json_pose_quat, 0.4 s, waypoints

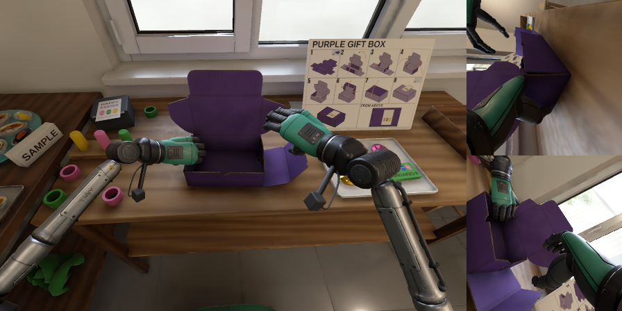R 508 -149 152, 66 6 -75, 52 68 52, 70, tips 15 4 124, 21 89 125, 4 89 125, -12 89 122, -27 89 109. L 570 91 25, 67 -11 -74, 10 99 -7, 3, tips 15 -38 123, 22 -56 124, 5 -56 125, -12 -57 121, -28 -58 110. Base. Head -3 40. Camera 150 -5 502, 66 -5 -75, -6 -100 1
{"right": {"position": [0.508, -0.149, 0.152], "rotation": [0.314, 0.364, 0.861, 0.167], "gripper": 0.070, "thumb": [0.015, 0.004, 0.124], "index": [0.021, 0.089, 0.125], "middle": [0.004, 0.089, 0.125], "ring": [-0.012, 0.089, 0.122], "little": [-0.027, 0.089, 0.109]}, "left": {"position": [0.570, 0.091, 0.025], "rotation": [0.359, 0.033, 0.932, -0.049], "gripper": 0.003, "thumb": [0.015, -0.038, 0.123], "index": [0.022, -0.056, 0.124], "middle": [0.005, -0.056, 0.125], "ring": [-0.012, -0.057, 0.121], "little": [-0.028, -0.058, 0.110]}, "base": [0.000, 0.000, 0.000], "head": [-0.060, 0.694]}

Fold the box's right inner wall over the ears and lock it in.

{"right": {"position": [0.492, -0.191, 0.155], "rotation": [0.219, 0.470, 0.822, 0.236], "thumb": [0.015, 0.005, 0.124], "index": [0.021, 0.090, 0.125], "ring": [-0.012, 0.090, 0.122], "little": [-0.027, 0.090, 0.109]}, "left": {"position": [0.570, 0.092, 0.013], "rotation": [0.363, 0.033, 0.930, -0.048], "gripper": 0.000, "thumb": [0.020, -0.073, 0.104], "index": [0.020, -0.040, 0.117], "middle": [0.005, -0.045, 0.120], "ring": [-0.012, -0.053, 0.119], "little": [-0.027, -0.054, 0.109]}}
